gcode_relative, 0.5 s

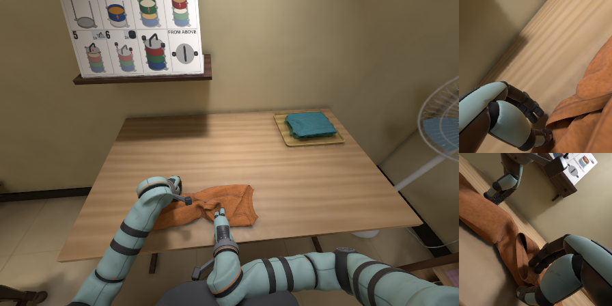R 340 -1 807, 47 -1 -88, 88 0 47, 30, tips 13 18 104, 18 61 105, 3 61 105. L 460 148 805, 0 0 -100, -100 0 0, 20, tips 13 -23 105, 18 -56 105, 3 -56 105. Base. Head -5 42. Camera 131 -7 1383, 66 -7 -75, -9 -100 1

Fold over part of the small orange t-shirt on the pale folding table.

T1 G91 G1 X0.3 Y0.9 Z-0.4 A0.0 B0.0 C0.0 S23.0
T1 M100 (thumb) -0.1 4.2 0.0
T1 M100 (index) 0.0 -5.3 0.0
T1 M100 (middle) 0.1 -5.4 0.0
T2 G91 G1 X-0.2 Y-0.6 Z-0.5 A0.0 B0.0 C0.0 S11.1
T2 M100 (thumb) -0.4 -6.0 0.1
T2 M100 (index) 0.0 6.2 0.7
T2 M100 (middle) 0.0 4.1 1.0
